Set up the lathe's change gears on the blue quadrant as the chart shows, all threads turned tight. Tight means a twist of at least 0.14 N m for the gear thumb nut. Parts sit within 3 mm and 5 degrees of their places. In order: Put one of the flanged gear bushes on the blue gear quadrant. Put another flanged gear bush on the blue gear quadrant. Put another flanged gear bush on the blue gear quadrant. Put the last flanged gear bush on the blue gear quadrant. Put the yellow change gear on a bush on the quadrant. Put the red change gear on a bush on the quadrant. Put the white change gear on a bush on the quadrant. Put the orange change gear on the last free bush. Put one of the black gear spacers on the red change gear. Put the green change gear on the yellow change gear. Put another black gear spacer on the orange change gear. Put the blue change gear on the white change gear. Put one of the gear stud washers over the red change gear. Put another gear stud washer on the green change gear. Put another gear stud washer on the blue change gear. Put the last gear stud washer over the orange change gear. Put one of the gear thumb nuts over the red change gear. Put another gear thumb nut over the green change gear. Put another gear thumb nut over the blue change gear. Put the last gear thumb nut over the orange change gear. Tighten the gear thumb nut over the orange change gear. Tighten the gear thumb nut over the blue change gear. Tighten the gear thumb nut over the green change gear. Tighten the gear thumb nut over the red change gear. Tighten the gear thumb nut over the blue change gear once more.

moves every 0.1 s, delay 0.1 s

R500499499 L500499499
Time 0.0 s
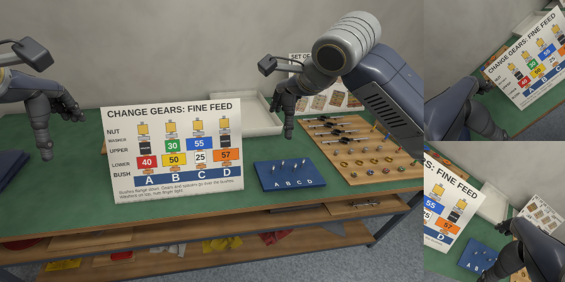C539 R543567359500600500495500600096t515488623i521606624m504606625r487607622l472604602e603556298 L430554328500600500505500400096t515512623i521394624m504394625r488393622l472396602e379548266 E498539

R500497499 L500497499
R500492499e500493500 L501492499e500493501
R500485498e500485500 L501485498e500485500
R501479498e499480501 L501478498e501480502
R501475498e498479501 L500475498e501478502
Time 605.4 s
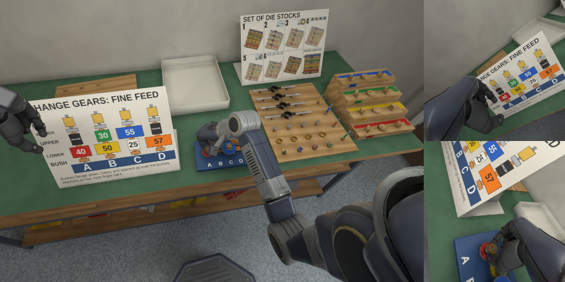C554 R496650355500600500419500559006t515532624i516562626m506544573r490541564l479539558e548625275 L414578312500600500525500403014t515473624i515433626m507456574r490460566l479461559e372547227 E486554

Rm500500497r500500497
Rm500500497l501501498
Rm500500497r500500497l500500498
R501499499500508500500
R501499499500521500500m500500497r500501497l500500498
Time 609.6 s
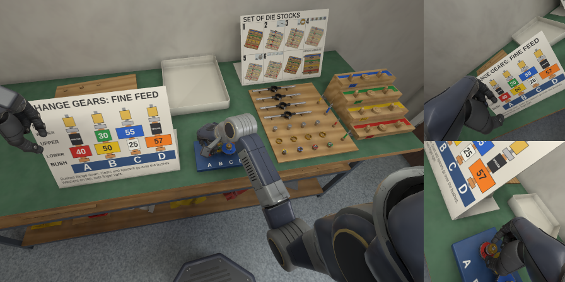C554 R496650354500600500425500567015t514526624i515568626m506543574r490540566l479539560e547626273 L414578312500600500525500403014t515473624i515433626m507456574r490460566l479461559e372547227 E486554

R501500498500497500500
hold
hold
hold
hold
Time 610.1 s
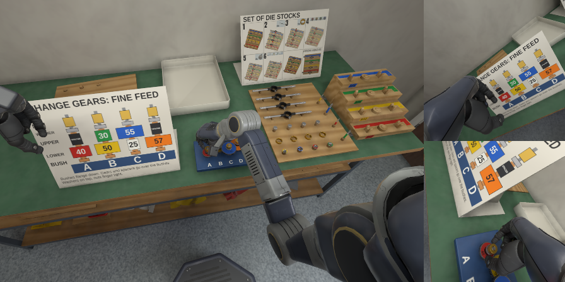C554 R496650354500600500419500559015t514526624i515568626m506543574r490540566l479539560e548625275 L414578312500600500525500403014t515473624i515433626m507456574r490460566l479461559e372547227 E486554

R501500500500497500500
R501499500500495500500
R501499500500499500500
R501500499500504500500
R501500498500504501500
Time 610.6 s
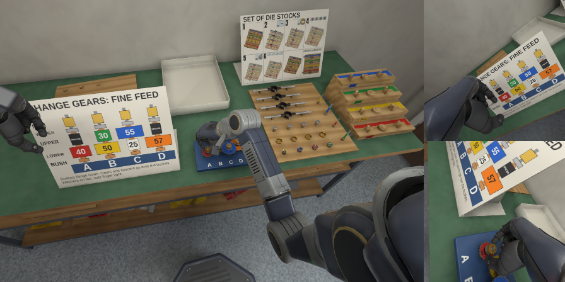C554 R496650355500600500418500557015t514526624i515568626m506543574r490540566l479539560e548625276 L414578312500600500525500403014t515473624i515433626m507456574r490460566l479461559e372547227 E486554

R501499499
hold
hold
Rt501504500i500495500
Rt501505500i500494500
Ri500494500
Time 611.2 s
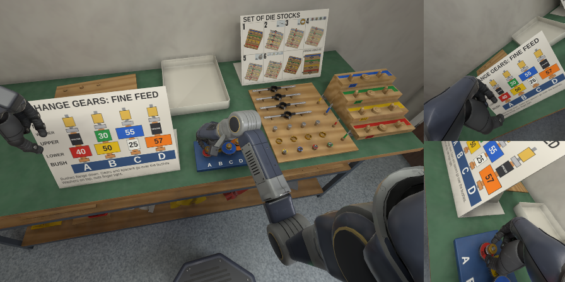C554 R496650355500600500419500559011t515528624i515565626m506543574r490540566l479539560e548625275 L414578312500600500525500403014t515473624i515433626m507456574r490460566l479461559e372547227 E486554

Rt500504500i500493500
Ri500498499
Rt500505499i501492498
Rt502517494i504480492m500500498r500500498l500501498
Rt504528488i506470486m500500497r500500497l500500497
Rt504530487i506468484m500500497r500500497l501500497
Rm500500497r500500497l501500498
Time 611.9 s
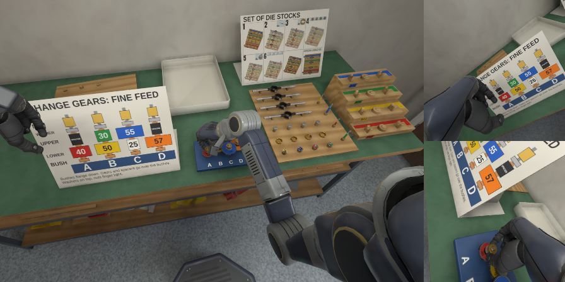C554 R496650355500600500419500559005t515532624i516561626m506543572r490540564l479539558e548625275 L414578312500600500525500403014t515473624i515433626m507456574r490460566l479461559e372547227 E486554

Rm500500497r500500497l501501498
Rm500500497r500500497l500500498
R502499499500501500500m500500497r500500497l500500498
R501499499500507500500
R501499499500513499500m500500497r500501497l500501498
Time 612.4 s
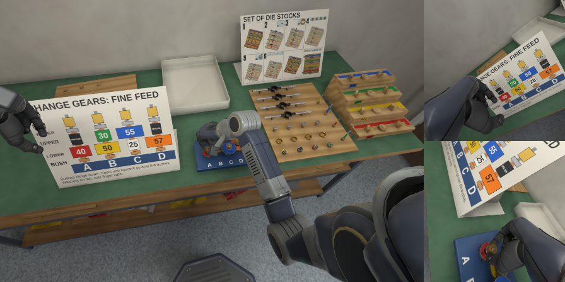C554 R496650354500600500419500559005t515533624i516561625m506544568r490540560l479540554e548625275 L414578312500600500525500403014t515473624i515433626m507456574r490460566l479461559e372547227 E486554

R502499499500516499500
R502499500500516500500m500500497l500501498
R502499500500516500500
R502499500501517500500t507529487m500501498r500501499l500501499
R503499500501517500500
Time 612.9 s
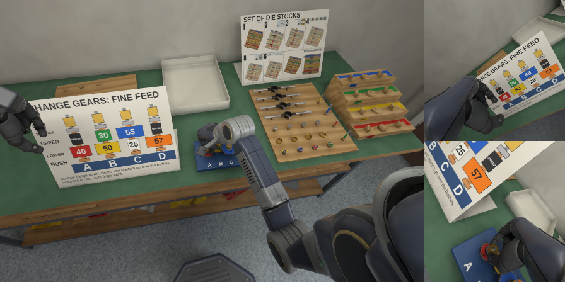C554 R496650354500600499438500579004t512533624i516560625m506544564r490541557l478541551e548626271 L414578312500600500525500403014t515473624i515433626m507456574r490460566l479461559e373547227 E486554

R502499500500516500500
R502499500500516500500t510529487r499502499
R503499500500517499500
R503499500500517499500
R503499500500517500500
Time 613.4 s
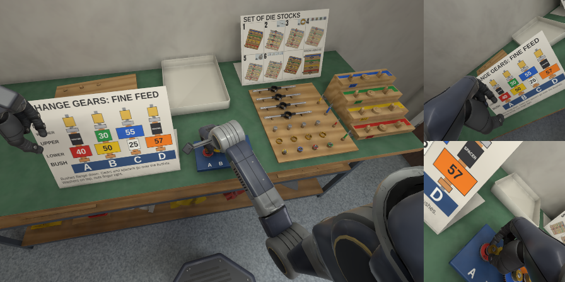C554 R496650355500600500465500594005t509533623i517560625m506545563r490543556l478542551e547626269 L414578312500600500525500403014t515473624i515433626m507456574r490460566l479461559e373547227 E486554

R503499499500517500500t514530487i505471486
R504499499500515499500
R504499499500510499500t516530487
hold
hold
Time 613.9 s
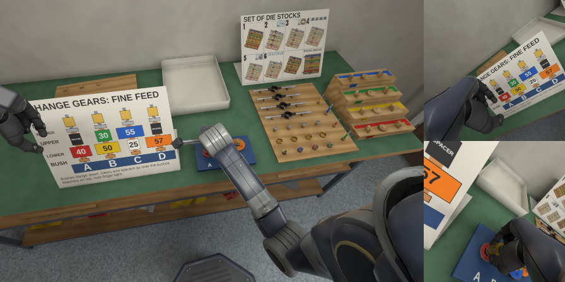C554 R496650355500600500490500599004t508533623i517559625m506545563r489543556l478542551e546626270 L414578312500600500525500403014t515473624i515433626m507456574r490460566l479461559e373547227 E486554

R502499499500500500500t517530486i505472486
hold
Rt518531486
hold
R501499499500500500500
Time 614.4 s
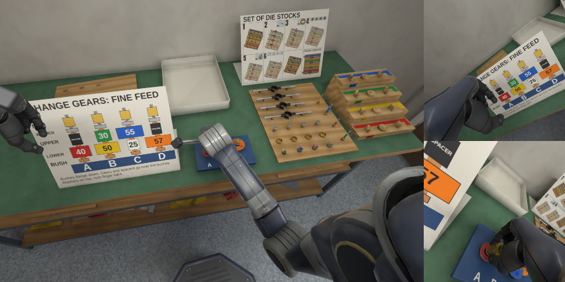C554 R496650355500600501490499599005t509532623i516559625m506545563r489543556l478542551e545626270 L414578312500600500525500403014t515473624i515433626m507456574r490460566l479461559e372547227 E486554

hold
Rt518531486i505473487
hold
Rt516530487i505474488
Rt504515495i502487495
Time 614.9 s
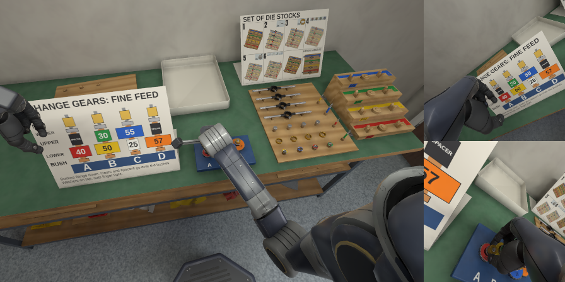C554 R495650355499600501489499599005t516532624i516559625m506545563r489543556l478542551e545626270 L414578312500600500525500403014t515473624i515433626m507456574r490460566l479461559e372547227 E486554

Rt489480507i500503501
Rt490475508i500506501
Rt489477507i500507501
Rt489478506i499506500
Rt488478505i499506500m500499503r500498502l500499502
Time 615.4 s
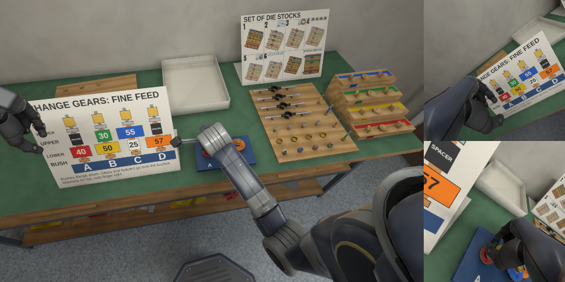C554 R495649355499600502490498599000t524544619i516561625m506545563r489543556l478542551e546626271 L414578311500600500525500403014t515473624i515433626m507456574r490460566l479461559e373547227 E486554

Rt488485502i499505500m500500504r500499504l500499503
Rt497496501m500497506r500498507l501497504
R500500500t502502500m500499507l501499505
Rm500501504r500500503
Rm500501504r500500502l500500503
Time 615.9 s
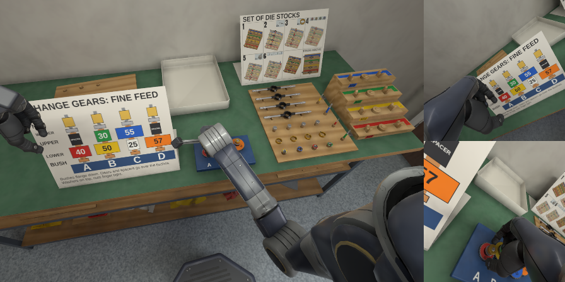C554 R496650355500600500490499600017t512523624i515568625m506542569r490541562l478539556e545626270 L414578312500600500525500403014t515473624i515433626m507456574r490460566l479461559e372547227 E486554

Rt501501500r500499503
Rm500500502
Rm500501502l501500501
Ri500501500
R502496499500498500500t501502500i500498500m500500501
R503492499499493500500t501508499i501493499m500500498r500500498l500500499
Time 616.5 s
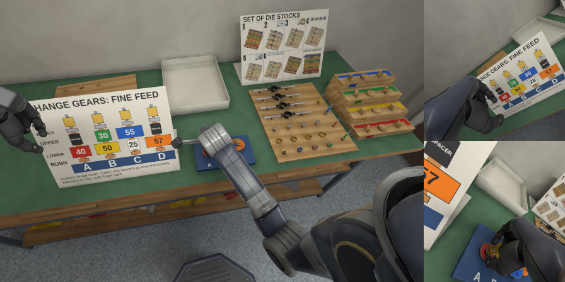C554 R496650355500600501490499599015t514526624i515568625m506544574r490540566l479539559e545626270 L414578312500600500525500403014t515473624i515433626m507456574r490460566l479461559e372547227 E486554

R506487499499489500500t501503500i500498500m500500499r501500500l500500501
R510483501500486500500t500498500i499502500m500500501r500500501l500500501
R519486502500484500500i499503501r500500501
R531493504500484500500m500500501
R537499505500483500500
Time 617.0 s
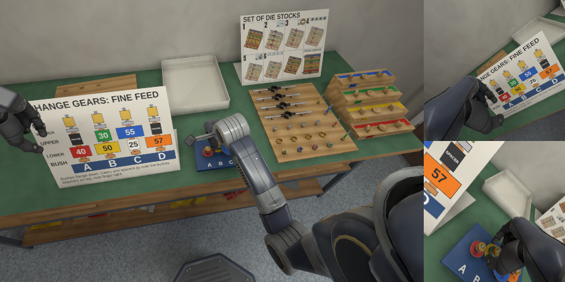C554 R502644356500600500466500594013t515527624i515567625m506543575r490540566l478539560e546626271 L414578312500600500525500403014t515473624i515433626m507456574r490460566l479461559e372547227 E486554

R538501505500483501500
R529507503500483501500
R515515501500484500500
R505516500500486499500
R502511499500487500500
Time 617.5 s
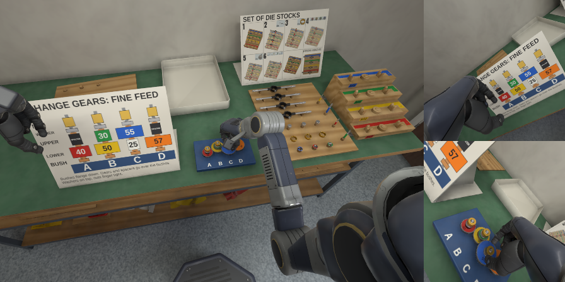C554 R516648358500600500439500579014t515526624i515567626m506543574r490540566l478539560e548626269 L414578312500600500525500403014t515473624i515433626m507456574r490460566l479461559e372547227 E486554

R501505499500491500500
hold
hold
R501500500500499500500
R501500500500497500500
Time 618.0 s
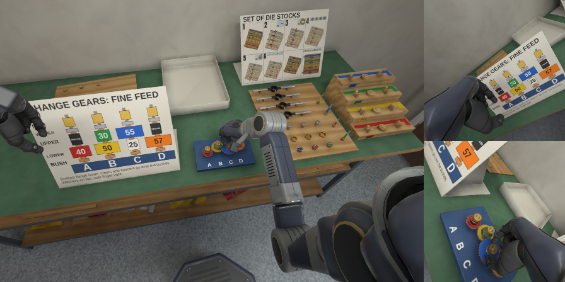C554 R516650358500600500431501572014t515526624i515567626m506543574r490540566l478539560e549626270 L414578312500600500525500403014t515473624i515433626m507456574r490460566l479461559e372547227 E486554

R501499500501495501500
R501499500501499501500
R501499499500504500500
R501499499500504500500
hold
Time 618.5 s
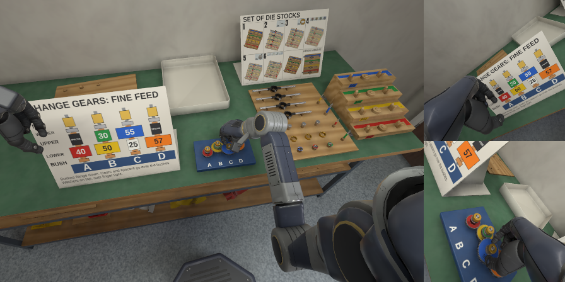C554 R516650358500600500431500572014t515526624i515567626m506543574r490540566l478539560e549626271 L414578312500600500525500403014t515473624i515433626m507456574r490460566l479461559e372547227 E486554

R501500499
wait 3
Rt500504501i500494500
hold
Rt500505500i501493500
Rt500506500i500498500
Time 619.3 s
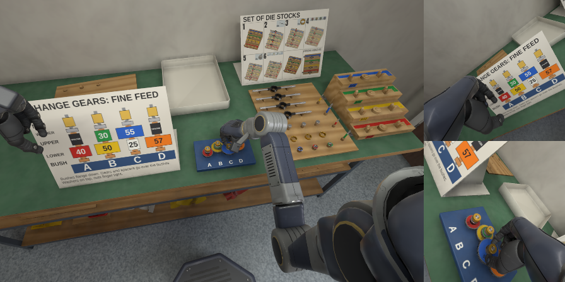C554 R516650358500600500431500572010t515529625i515564626m506543575r490540566l478539560e549626270 L414578312500600500525500403014t515473624i515433626m507456574r490460566l479461559e372547227 E486554

Rt500503499i500499499
Rt501512496i502485495m500500498r500500499l500500499
Rt502523491i505474490m500500497r500500497l501500497
Rt504531486i507466484m500500497
Rm500500497r500500497l501501497
Rm500500497r500500497
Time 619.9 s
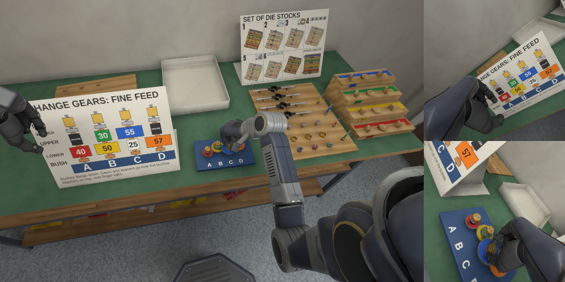C554 R516650358500600500431500572005t515533624i515561626m506544572r490540563l479539557e549626270 L414578312500600500525500403014t515473624i515433626m507456574r490460566l479461559e372547227 E486554

Rm500500497r500500497l501500498
Rm500500497r500500497l500500498
R500500499500504500500
R500500499500510500500t502530486m500500497r500501497l500500498
R501499499500514500500
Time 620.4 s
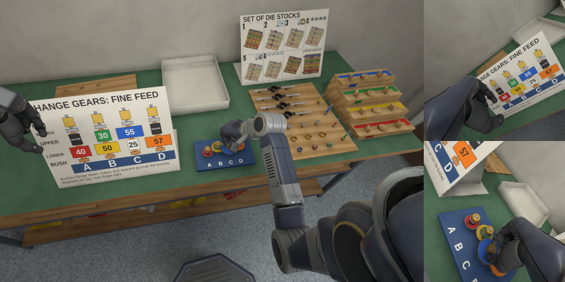C554 R516650358500600500434500575005t516533624i515561625m507544567r490540559l479540554e549626270 L414578312500600500525500403014t515473624i515433626m507456574r490460566l479461559e372547227 E486554

R501499499500516500500m500500497l500501498
R501500499500516500500
R502499499500516500500t506531487m500501498r500501499
R502499500500516499500
R502500500500516499500t509531487m500501499r499501499l500501499
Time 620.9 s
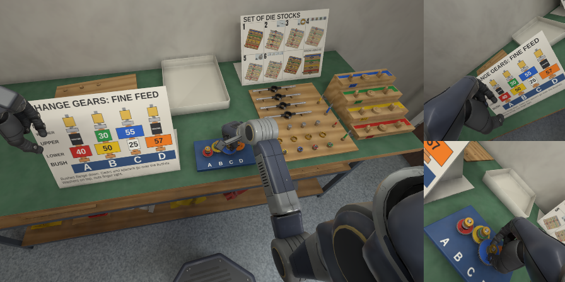C554 R516650358500600500459500591005t511533624i516560625m507545564r490541557l478541552e549627266 L414578312500600500525500403014t515473624i515433626m507456574r490460566l479461559e372547227 E486554

R502499499500516500500
R503499499500517500500t512532486i506470485r500501499
R503500499500517500500
R503499499500517499500
R503499499500516499500t515531486
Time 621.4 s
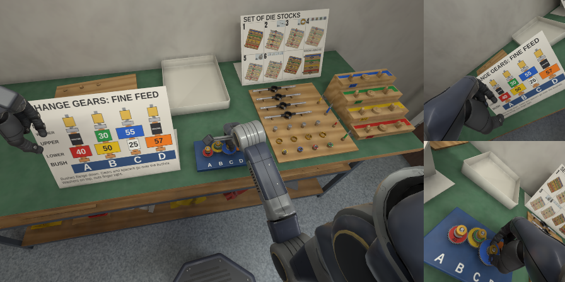C554 R516650358499600501488499599004t507533623i517559625m507545563r490542556l478542551e549627264 L414578312500600500525500403014t515473624i515433626m507456574r490460566l479461559e372547227 E486554

R503499499500516500500
R501499498500513500500t516531486r499501500
hold
R497499499
Rt510529487i506473486
